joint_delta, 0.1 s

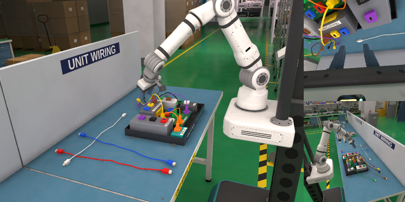R joints -41 27 105 -44 55 91, 540 248 203, 40 -40 -82, 42 88 -22, 38. Torso joints 495. Base. Camera 25 1320 636, 38 -85 -37, -92 -40 -4

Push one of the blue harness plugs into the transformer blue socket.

R498527452461480311500
